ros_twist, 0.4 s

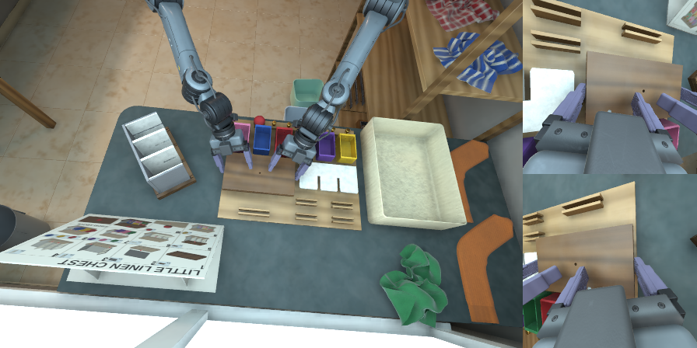R 353 78 51, 25 45 -86, 54 -80 -26, 86. L 284 223 53, 50 -8 -86, 30 -92 26, 86. Base. Camera 622 276 796, -36 -14 -92, -51 86 7

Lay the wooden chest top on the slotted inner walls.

right_twist: {linear: {x: 0.001, y: -0.017, z: 0.112}, angular: {x: 0.00, y: 0.01, z: -0.11}}
right_gripper: {position: 0.080}
left_twist: {linear: {x: 0.012, y: -0.008, z: 0.111}, angular: {x: -0.01, y: 0.01, z: -0.11}}
left_gripper: {position: 0.080}
cmd_vel: {linear: {x: 0.000, y: 0.000}, angular: {z: 0.000}}
